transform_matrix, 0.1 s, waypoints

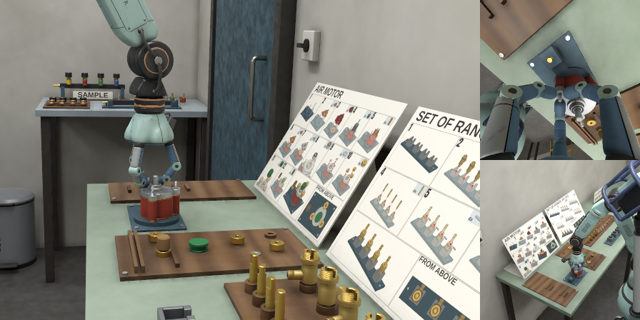R 351 63 58, 0 -1 -100, 42 -91 0, 12, tips 0 -14 132, 12 7 133, -12 7 133. Base. Camera 225 -1052 364, 27 94 -22, 96 -26 4
matrix: 0.907 0.421 -0.002 0.351 0.421 -0.907 -0.006 0.063 -0.004 0.004 -1.000 0.058; gripper: 0.012; thumb: 0.000 -0.014 0.132; index: 0.012 0.007 0.133; middle: -0.012 0.007 0.133
base: 0.000 0.000 0.000

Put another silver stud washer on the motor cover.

gripper: 0.023; thumb: 0.000 -0.020 0.132; index: 0.018 0.010 0.133; middle: -0.018 0.010 0.133
